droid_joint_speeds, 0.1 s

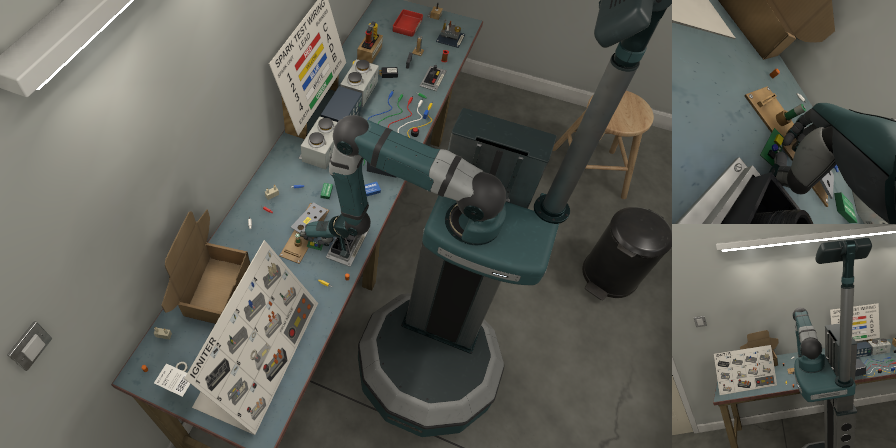R joints 92 75 115 -56 -13, 49 -456 1, -15 -16 -98, 15 -98 14, 6, tips 17 32 106, 18 62 107, 6 43 74. Torso joints 791. Base. Camera 983 39 1614, -52 -24 -82, -41 91 0

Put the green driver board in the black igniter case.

[-0.09, -0.01, 0.00, 0.06, 0.09, 0.93, 0.000, 0.000, 0.000, 0.000, 0.000, 0.000, 0.000, 0.000, 0.000, 0.000, 0.000, 0.000, 0.00]
